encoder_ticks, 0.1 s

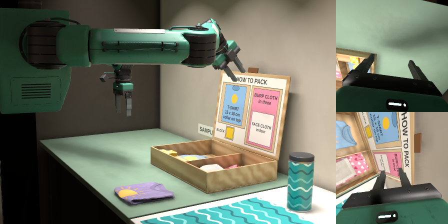R joints 89 20 -81 80 -127 75 -34, 793 -42 384, 66 6 -75, 75 9 66, 38. L joints 100 63 -114 129 85 -75 -108, 437 278 216, 0 -1 -100, -10 99 -1, 100. Torso joints 731. Base. Camera -74 -1432 493, 38 91 -15, 92 -39 0
3062,2270,1129,2963,606,2900,1662,38,3190,2762,755,3515,3011,1190,814,100,731,0,0,2048

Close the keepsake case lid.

3076,2221,1132,2887,607,2882,1639,38,3209,2821,735,3546,3005,1183,788,103,731,0,0,2048
